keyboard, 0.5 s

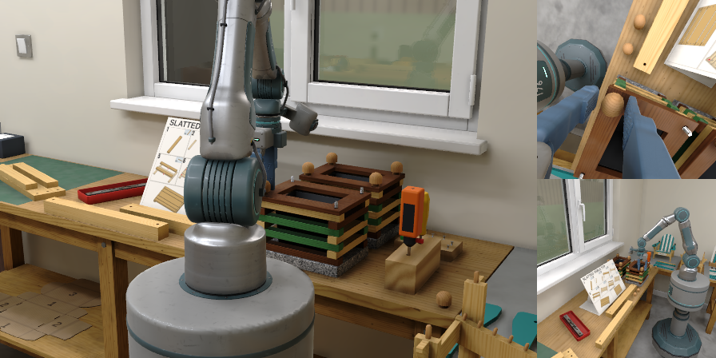R -2 463 1626, 0 100 -1, 43 1 90, 43. Base. Camera 647, 0 27 96, 100 0 0

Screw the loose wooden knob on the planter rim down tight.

> a20 s4 q64 j1
